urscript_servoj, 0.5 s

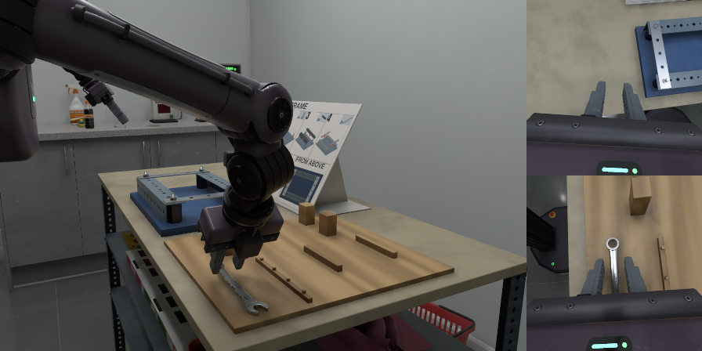R joints 115 85 -135 108 -57 29 -155, 385 -307 38, 0 58 -82, 100 -1 0, 28. L joints 56 134 -56 136 -42 18 -78, 361 428 216, 56 -11 -82, -20 -98 0, 24. Torso joints 721. Base. Camera 149 -899 309, 44 87 -20, 89 -45 -1
servoj([2.0158, 1.4885, -2.3504, 1.8821, -0.9975, 0.5034, -2.7128]) # right
rq_move(190) # right
servoj([0.9839, 2.3399, -0.9850, 2.3698, -0.7260, 0.3073, -1.3635]) # left
rq_move(199) # left
set_torso([0.721])
set_base([0.000, 0.000, 0.0000])

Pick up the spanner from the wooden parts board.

servoj([1.8769, 1.4801, -2.2452, 1.8642, -0.9705, 0.4940, -2.7232]) # right
servoj([0.9832, 2.3387, -0.9834, 2.3681, -0.7269, 0.3081, -1.3632]) # left
set_base([0.000, 0.000, 0.0003])
